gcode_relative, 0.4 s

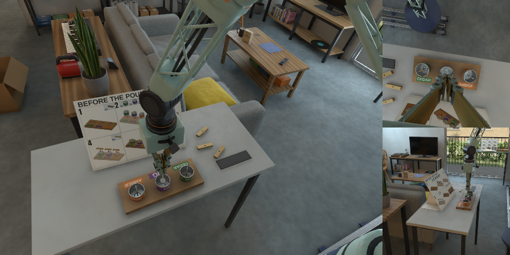R 611 422 143, 0 0 -100, -3 100 0, 1. Base. Camera 172 569 872, 59 -33 -73, -41 -91 8

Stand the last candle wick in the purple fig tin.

G91 G1 X0.7 Y0.5 Z-39.8 A0.0 B0.0 C0.0 S0.0
